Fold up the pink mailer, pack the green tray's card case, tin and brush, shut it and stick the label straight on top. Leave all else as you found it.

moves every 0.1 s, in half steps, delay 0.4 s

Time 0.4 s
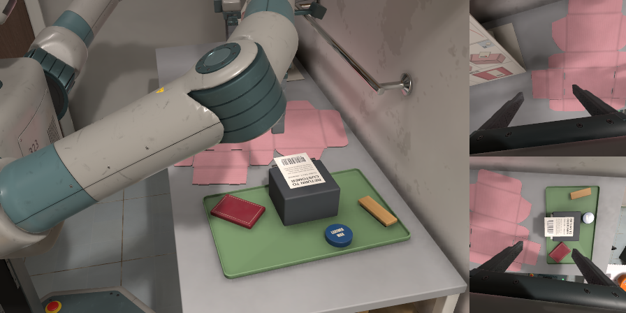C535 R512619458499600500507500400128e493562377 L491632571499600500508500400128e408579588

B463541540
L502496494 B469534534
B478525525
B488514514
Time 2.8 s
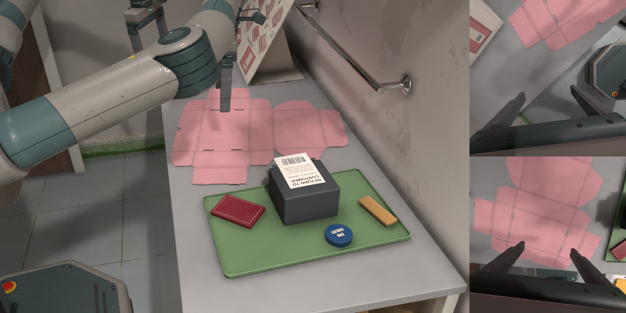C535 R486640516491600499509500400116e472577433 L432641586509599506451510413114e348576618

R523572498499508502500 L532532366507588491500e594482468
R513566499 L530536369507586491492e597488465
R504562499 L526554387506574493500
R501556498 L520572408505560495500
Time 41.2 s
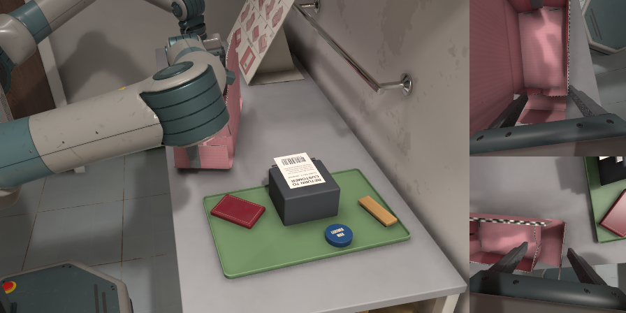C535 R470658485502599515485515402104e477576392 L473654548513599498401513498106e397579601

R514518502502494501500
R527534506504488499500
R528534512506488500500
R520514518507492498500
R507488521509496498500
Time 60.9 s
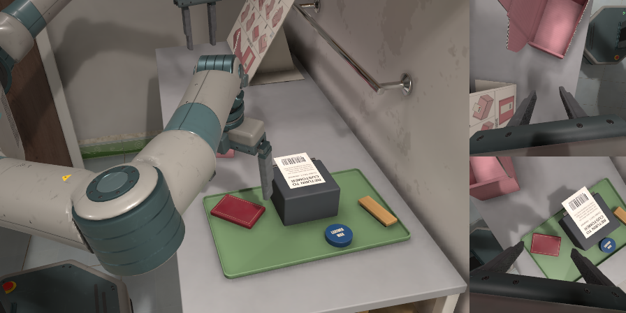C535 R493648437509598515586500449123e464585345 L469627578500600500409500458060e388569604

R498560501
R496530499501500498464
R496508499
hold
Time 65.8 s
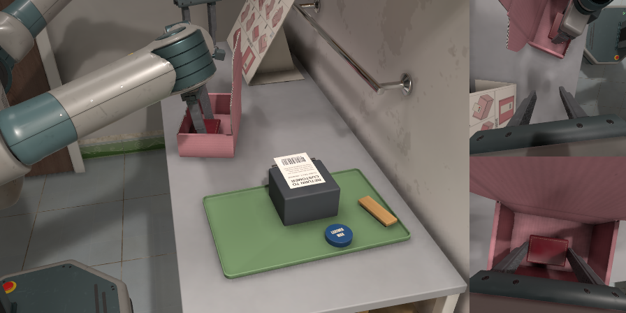C535 R472666523517598498490500400099e470580442 L469627578500600500409500458060e388569604

R499472498
R499428498e489458495
R500386494
R499364487500502500500
R500378456500508500497
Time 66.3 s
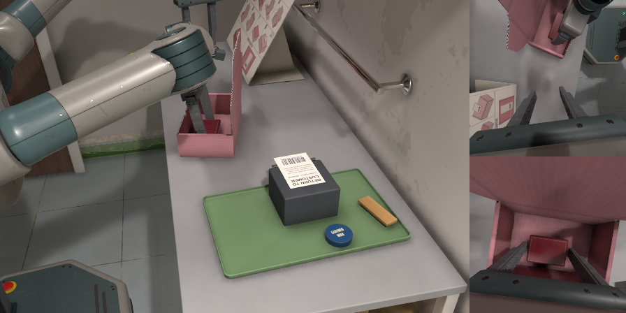C535 R472666523517598498490500400108e470580442 L469627578500600500409500458060e388569604

R503418407500516500500
R507456363500522500500
R509480336500528500500e523470357
R509488328499528502500e519476352
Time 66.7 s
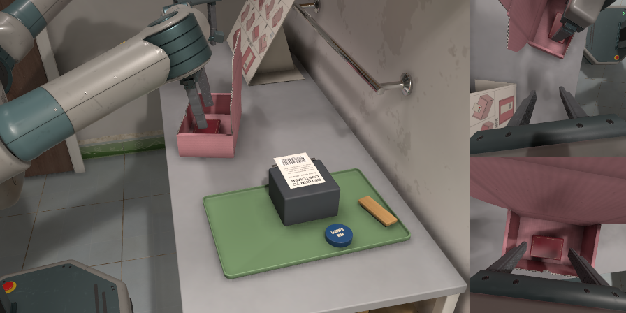C535 R472655523518598498490500400108e468571440 L469627578500600500409500458060e388569604

R507492327499530502500e512482347
R507494327499530502496e505490348
R509494328499530502500e498498346
R518496331498530501500e489502347
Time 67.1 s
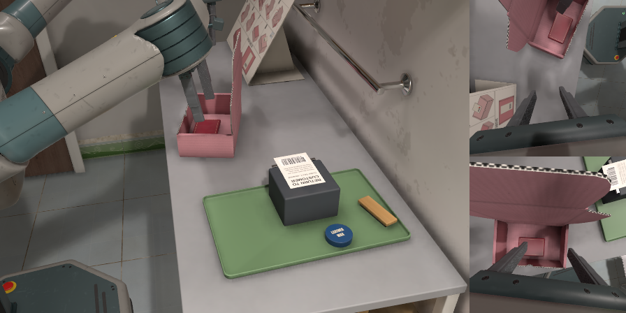C535 R474641505518598497479501402105e470563422 L469627578500600500409500458060e388569603

R532496334498530501500e483510352
R555496349498530501494e482518366
R581498367498532501500e484526387
R606498389498530501500e488530416
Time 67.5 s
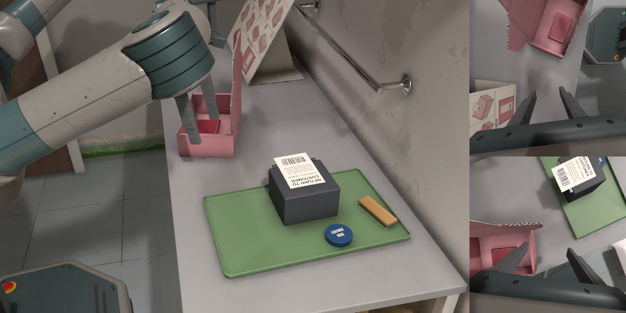C535 R475640480517598495465501406101e471560396 L469627578500600499409500458060e388569604

R625498404498530499500e493530442
R634498415498528499495e500530463
R637500420499528498500e504528478
R638500422499526498500e508526492
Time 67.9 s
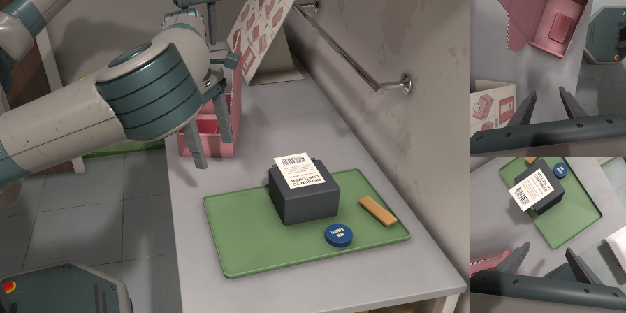C535 R483639452515599492448501415095e468562373 L469627578500600500409500458060e388569604

R639500425499526498500e512526503
R639498425499526498495e515524514
R638500422499526498500e520524526
R628516430499524498495
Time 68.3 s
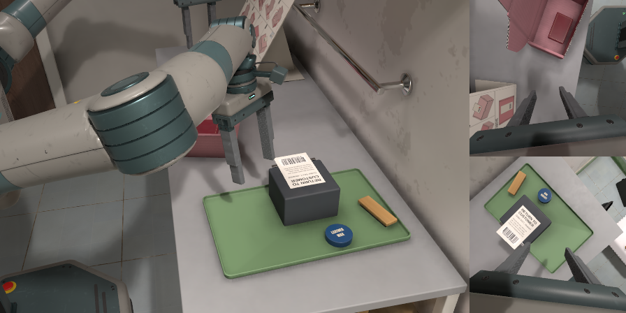C535 R505639437513599489435500424090e467567364 L469627578500600500409500458060e388569604

R605548442499520498500
R573562460499514498500
R541548478
R517522490
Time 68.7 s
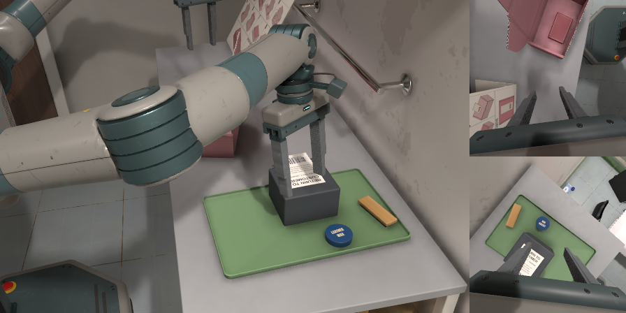C535 R525639426511599487425500434085e469571365 L469627578500600500409500458060e388569604

hold
hold
R498498499501500498500
hold
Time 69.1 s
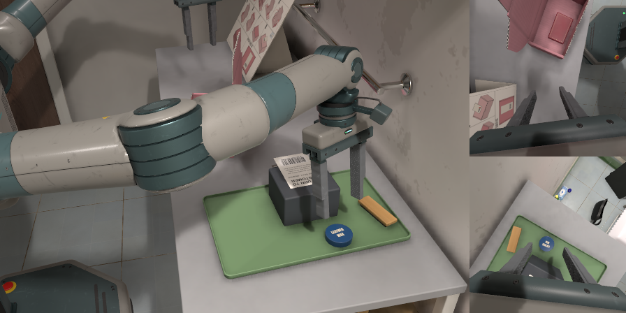C535 R541646417509599486418499442080e472577369 L469627578500600500409500458060e388569604

hold
R499542498500510500500
R499582496500516500500
R499608496500516500500
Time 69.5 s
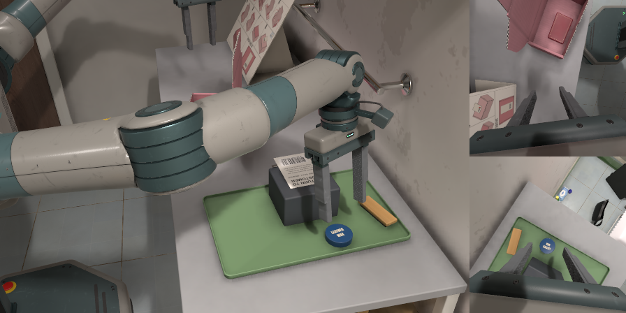C535 R543648416510598486418500443080e473577368 L469627578500600500409500458060e388569604

R501596496500512500500
R499562498
hold
hold
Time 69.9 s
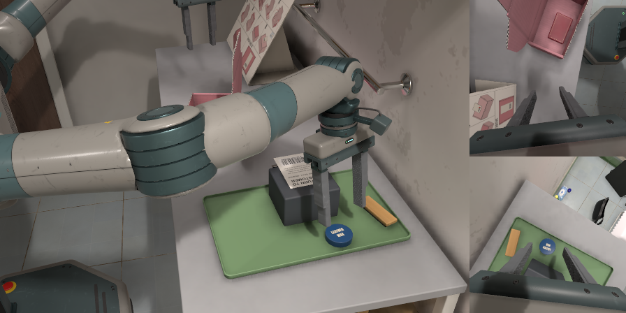C535 R543653416509598485416500446080e473580368 L468627578500600500409500458060e388569604

hold
hold
R498498499500500500460
R498498499500500500460
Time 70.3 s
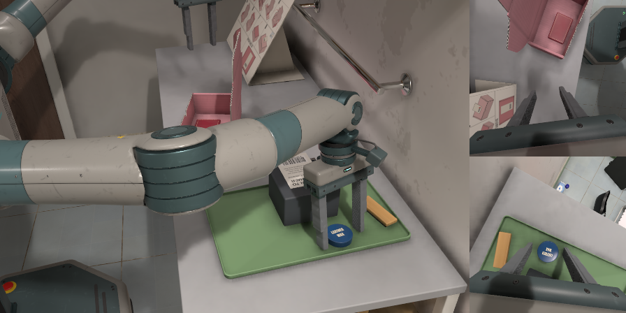C535 R543666416508598485413500451080e475586369 L469627577500600500409500458060e388569604

R498498499500500500460
hold
hold
hold
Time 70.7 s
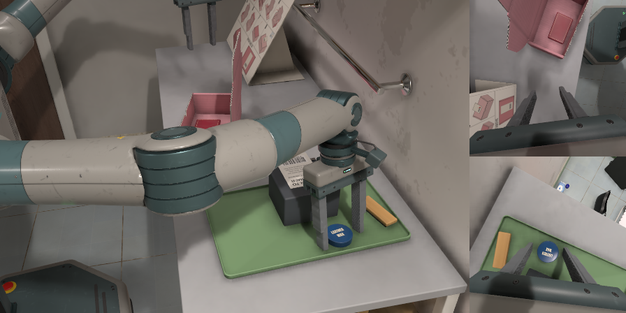C535 R543666416508598485413500451063e475586369 L469627578500600500409500458060e388569604

hold
hold
hold
hold
R496498501
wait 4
R498454499e495476505
R498410499e492456508
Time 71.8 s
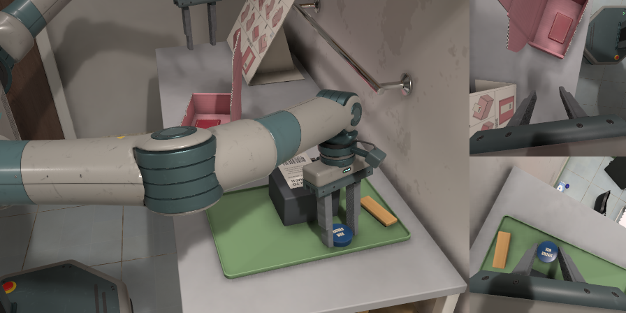C535 R543666416508598485413500451052e475586369 L469627578500600500409500458060e388569604

R498370501501498498500e487438509
R487364509
R456392531500490500500
R421428559500482500500
R394464582500474500500
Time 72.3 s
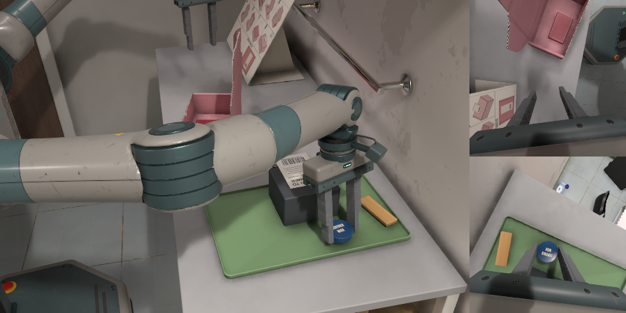C535 R543661416509598485413500451052e474583368 L469627577500600500409500458060e388569604

R380482593499470502500
R372494599499470502500e498478516
R370498601499470502500e499476525
R370500601501470502500e502476536
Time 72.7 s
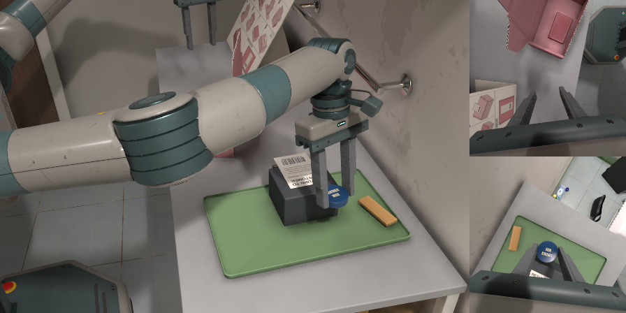C535 R537642420510598486415501447052e471573368 L469627578500600500409500458060e388569604

R370500601501468502500e504478545
R370500601501468502500e506478554
R370500601501468502500e507478564
R369500603501468502500
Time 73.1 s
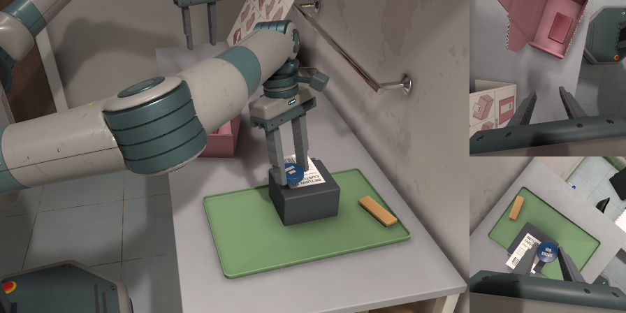C535 R520640434513598487424501435052e470569369 L469627578500600500409500458060e388569604

R371500605501468502500
R383500613499468502500
R399502623499468502500e506486620
R428504638501466502500e504494634
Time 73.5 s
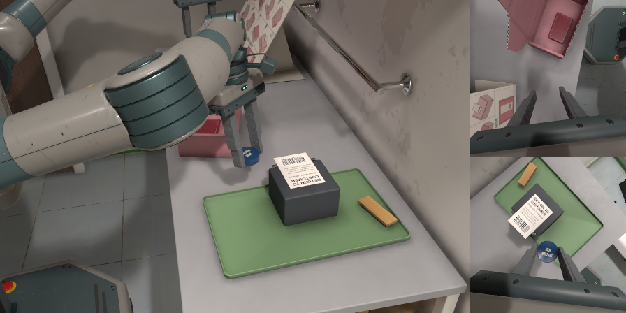C535 R497640452515598489439501421052e470564376 L469627578500600500409500458060e388569604

R452504649502466501500
R477504656502468501500
R491506659502468499500
R499508660502468499500
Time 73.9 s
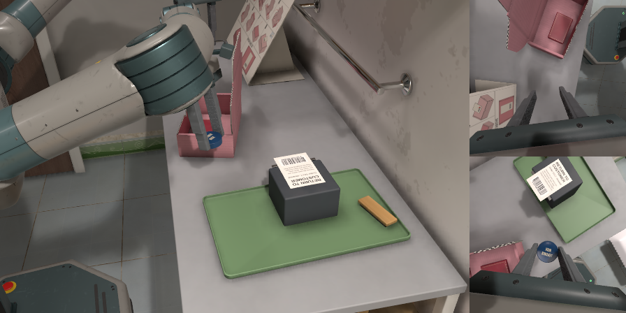C535 R477640471516598492455500411052e471561392 L469627578500600500409500458060e388569604

R502510656502470499500
R502530634502474499500e481540619
R502552604502480499500
R503578563502486499500
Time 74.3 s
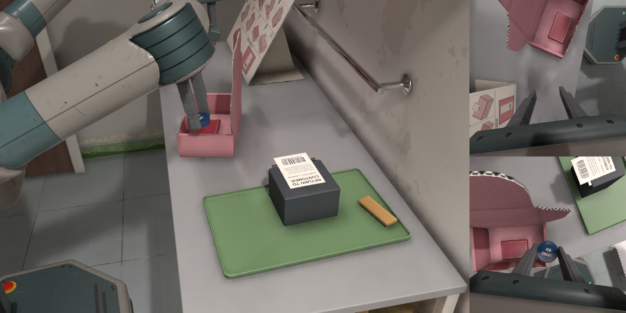C535 R472641496516598494472499404052e471562416 L469627578500600500409500458060e388569604

R503592528
R502590507
R501574498
R499546498
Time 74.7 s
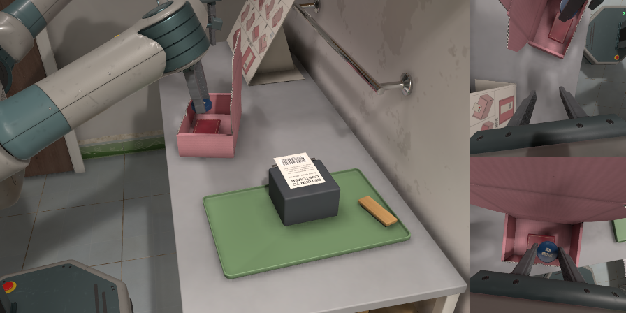C535 R472646520517599497487499401052e468568437 L469627578500600500409500458060e388569604

R499522498
hold
hold
hold
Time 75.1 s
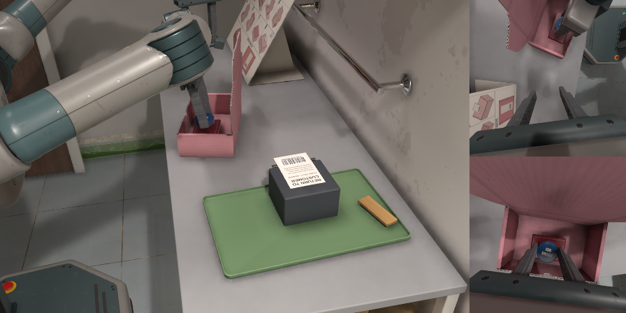C535 R472660523517598498490500400052e469577442 L469627578500600500409500458060e388569604

hold
hold
R501498496
hold
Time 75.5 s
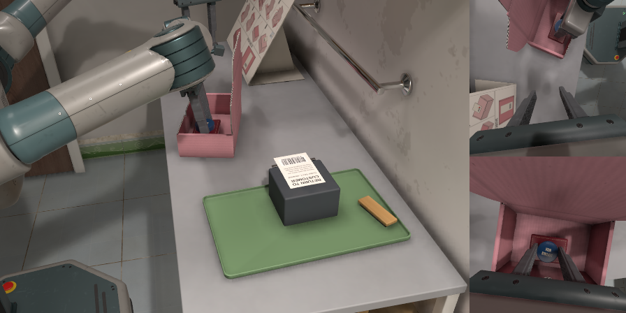C535 R472663524517598498490500400052e469578442 L469627578500600500409500458060e388569604

hold
hold
hold
R499500498500500500510
R499500498500500500509
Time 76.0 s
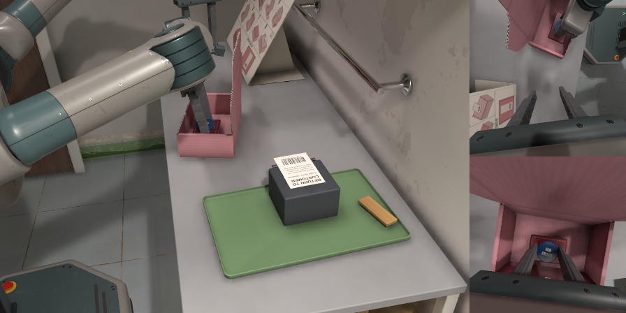C535 R472663523517598498490500400052e469578442 L469627578500600500409500458060e388569604

hold
hold
R499474498
R499432498
R500392492
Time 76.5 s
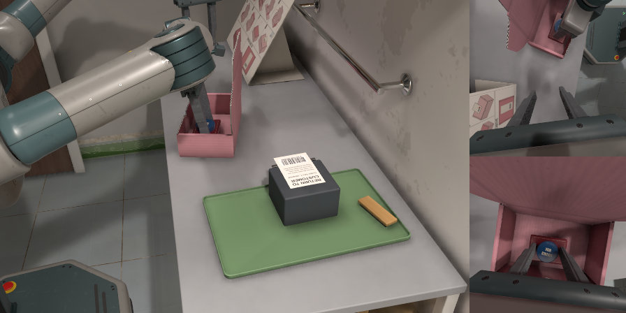C535 R472664523517598498490500400062e470579441 L469627578500600500409500458060e388569604

R500374477501498498500
R502392442501494498500e498434439
R507428400501490496500
R511464364501486496504
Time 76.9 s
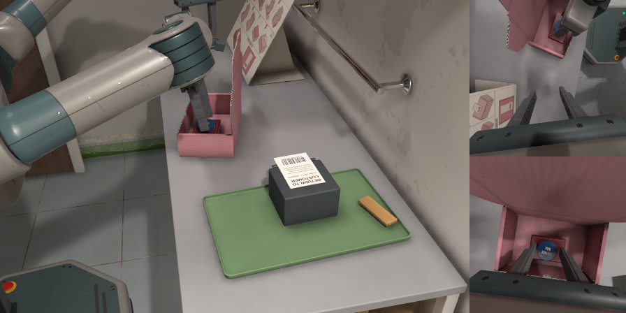C535 R472658523517598498490500400061e469577441 L469627578500600500409500458060e388569604

R513484344501484496500
R512490337501484498504
R511492335499484498500e510496337
R514492338499484498505e500500336
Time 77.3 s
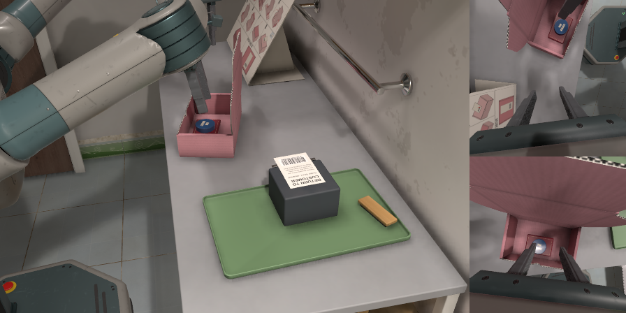C535 R473643516519598499493500400061e469566432 L469627578500600499409500458060e388569604

R522494340499484496500e493508334
R544496350499484496505e489520341
R571496366499482496500
R599498391499482498505
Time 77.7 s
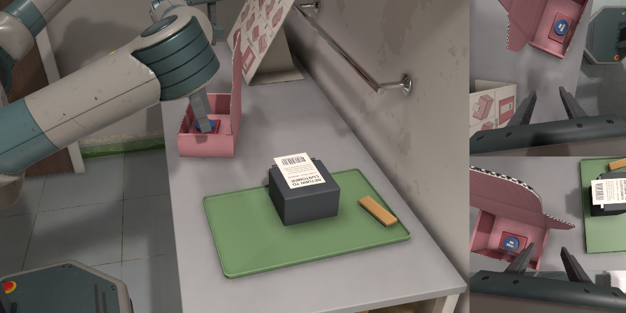C535 R476640487521598502503502400074e473563405 L469627578500600500409500458060e388569604

R619498417499484498500
R634500436499484496505
R640498446500486494500e500532465
R641498448500486494505e501528475
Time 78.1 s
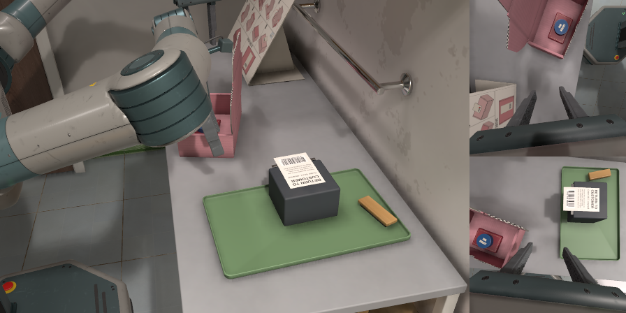C535 R482639466523597505512502401079e471565378 L469627578500600500409500458060e388569604

R643498449500486494500e504526487
R643498451500484494504e507528496
R645498451500484494500
R645498451500484494505
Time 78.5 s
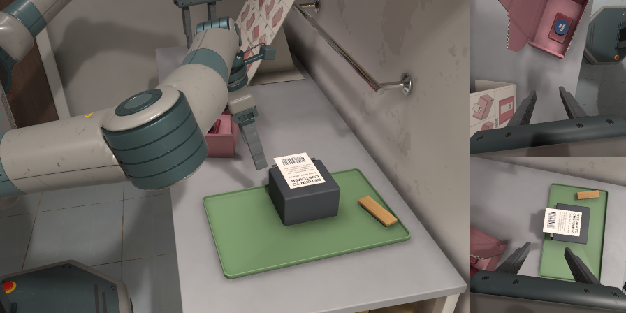C535 R503639454524597507522502402089e470572365 L469627578500600500409500458060e388569604

R645498451502486494500
R643498451502486492504
R642498453500486492500
R628516457500486492509
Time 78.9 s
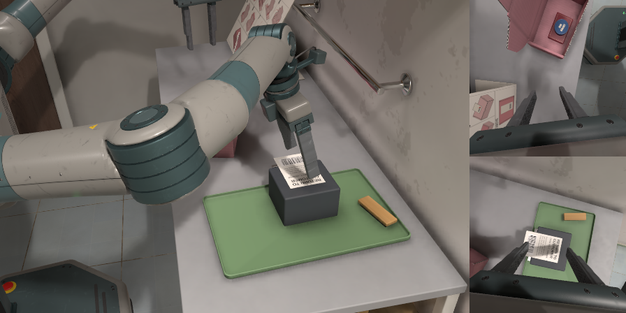C535 R530639444525596509531501405103e470576363 L469627578500600500409500458060e388569604

R607548466500488494500
R575562477
R541546487
R516520496
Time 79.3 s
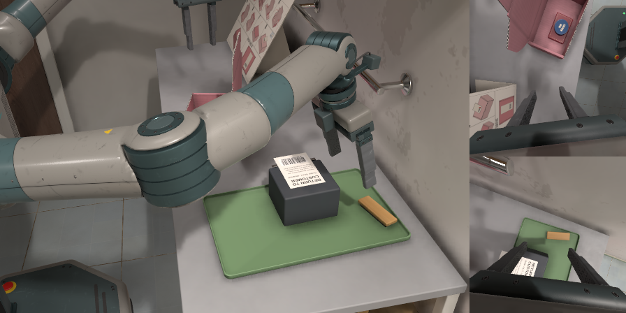C535 R550639437526596512539501408107e473581368 L469627578500600500409500458060e388569604

hold
hold
hold
hold
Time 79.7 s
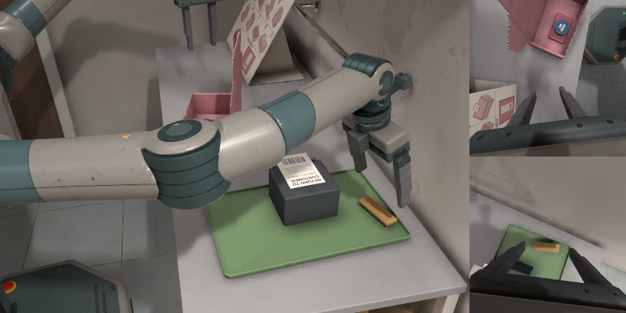C535 R566648432527595514544501410116e477588374 L469627578500600500409500458060e388569604

hold
R498498501
R497496503
hold
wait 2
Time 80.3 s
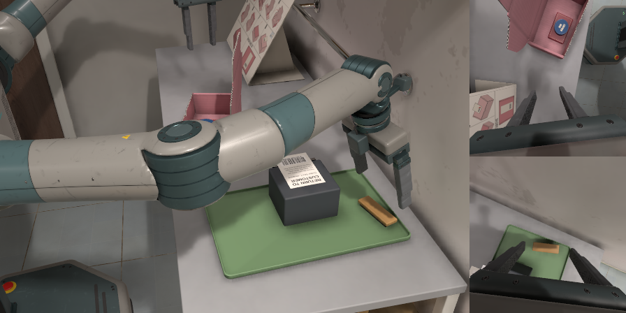C535 R566648433528595514543500410116e477588374 L469627578500600500409500458060e388569604

hold
R496538499500498500500
R496576499500496500500e504534499
R496600499e505548497
R496590499e504542499
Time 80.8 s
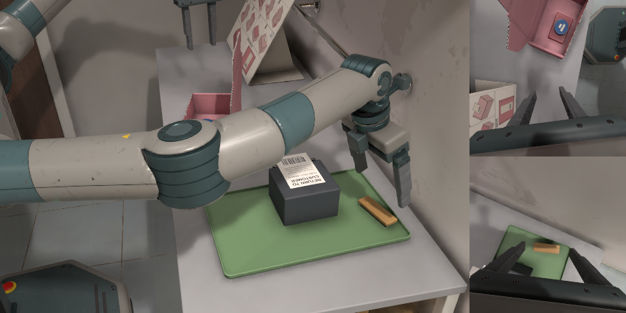C535 R566648433528595514543500410116e477588375 L469627578500600500409500458060e388569604

R496558499501498498500e504534499
hold
hold
R498500501500500500494
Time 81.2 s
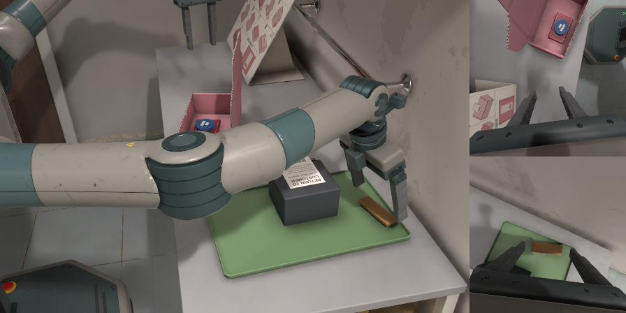C535 R565659433527595514545500411116e477592374 L469627578500600500409500458060e388569604

R498498499
R498498499500500500464
hold
hold
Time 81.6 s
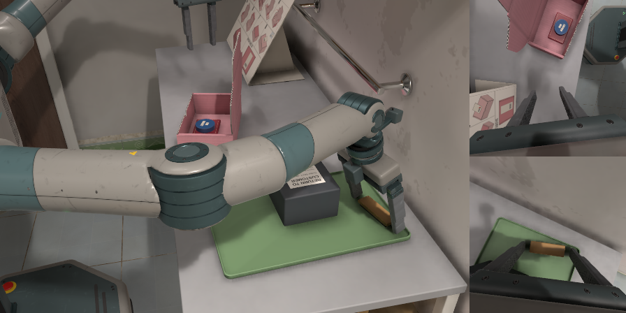C535 R565665433528595514546500411114e477596373 L469627578500600500409500458060e388569604

hold
hold
hold
R498452499
R496406499
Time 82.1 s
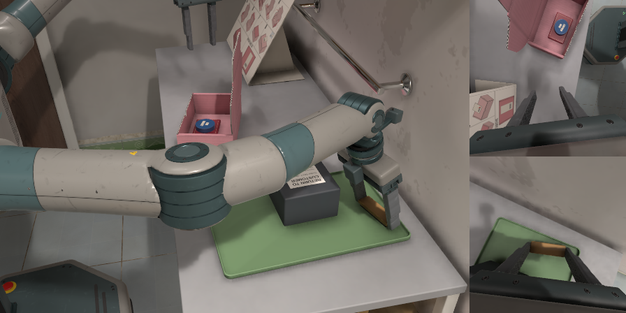C535 R565665433528595514546500411089e477596373 L469627578500600500409500458060e388569604

R493366502
R480362505500502500500
R443392519500506500500
R400430532500512500500e477448462
R365468543499516502500e474458451
R348486547501518502500
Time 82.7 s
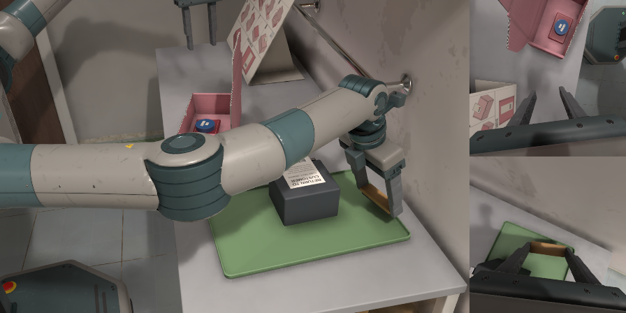C535 R565654433528595514546500411089e477590373 L469627577500600500409500458060e388569604

R340496551501518504500
R338500550501518502500
R338500550499518502500
R340502551501518502500e492470506
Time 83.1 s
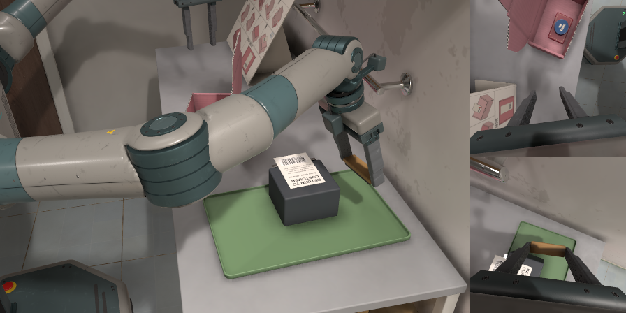C535 R552639438530595512540499409089e473581367 L469627578500600500409500458060e388569604

R340500553501518504500
R340502553501518504500
R339500555499518504500
R344502560499520502500e508460569
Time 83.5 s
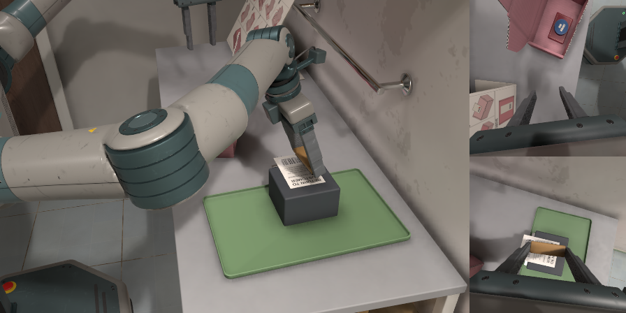C535 R527639446531595510530500405089e470576362 L469627578500600500409500458060e388569604

R363502582499520502500e514456599
R389504606499522502500e518462636
R434504633499522502500e519472661
R472506650501520502500e516490673
